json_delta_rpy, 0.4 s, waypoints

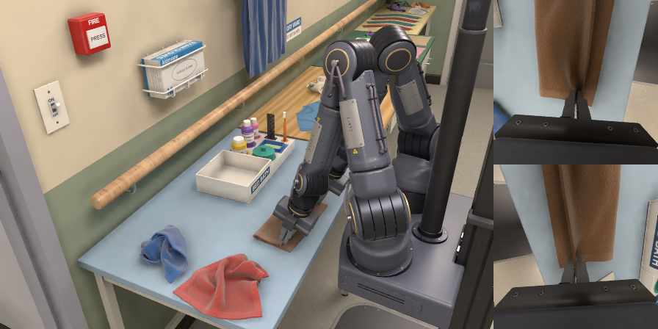R 318 -65 27, 34 0 -94, 94 0 34, 3. L 322 153 27, 34 0 -94, -94 0 -34, 4. Base. Camera -128 1002 830, 48 -72 -50, -84 -53 -4

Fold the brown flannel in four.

{"right": {"position": {"x": -1.0, "y": -0.1, "z": -0.6}, "rotation": {"roll": 0.0, "pitch": 0.1, "yaw": 0.0}, "grip": 0.16}, "left": {"position": {"x": -0.1, "y": 0.0, "z": -1.6}, "grip": 0.17}}
